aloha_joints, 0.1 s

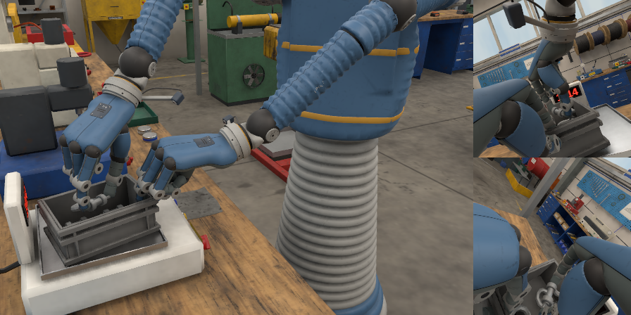R joints 115 4 -10 78 -10 8 8, 903 -428 199, 13 -14 -98, 99 -7 14, 33, tips 28 35 198, 27 116 200, 11 72 101, -18 69 90. L joints 90 -17 35 51 -31 22 0, 840 -335 174, 29 -50 -82, -71 46 -53, 0, tips 29 -63 197, 33 -90 200, 11 -69 113, -19 -65 100. Torso joints 491. Camera 1566 136 662, -86 -30 -42, -33 94 0
[1.566, -0.296, 0.608, 0.892, -0.547, 0.379, -0.006, 0.00, 0.029, -0.063, 0.197, 0.033, -0.090, 0.200, 0.011, -0.069, 0.113, -0.019, -0.065, 0.100, 2.016, 0.070, -0.169, 1.356, -0.183, 0.142, 0.136, 0.22, 0.028, 0.035, 0.198, 0.027, 0.116, 0.200, 0.011, 0.072, 0.101, -0.018, 0.069, 0.090, 0.491]

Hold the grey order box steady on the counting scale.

[1.564, -0.296, 0.609, 0.896, -0.553, 0.393, -0.008, 0.00, 0.030, -0.091, 0.185, 0.036, -0.061, 0.187, 0.011, -0.069, 0.108, -0.019, -0.066, 0.096, 1.968, 0.064, -0.176, 1.336, -0.170, 0.174, 0.140, 0.12, 0.031, 0.069, 0.190, 0.032, 0.082, 0.192, 0.011, 0.072, 0.101, -0.018, 0.068, 0.091, 0.491]
